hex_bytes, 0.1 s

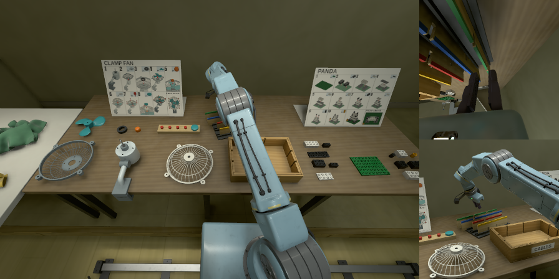R 105 565 756, 38 91 19, -26 -9 96, 18. Camera 675, 0 76 65, 100 0 0

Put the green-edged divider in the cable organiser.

80B7F58227FA8017F3BE5
